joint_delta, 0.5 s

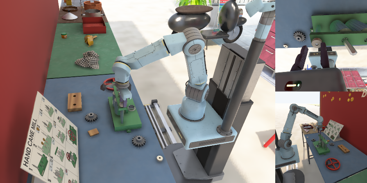R joints -43 25 -48 104 2 70 137, 521 56 981, 1 0 -100, 17 -99 1, 37. Torso joints 436. Base. Camera 689 934 1650, -23 -79 -57, -97 24 5

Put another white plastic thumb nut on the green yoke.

R460449613536443455262509 B500500500
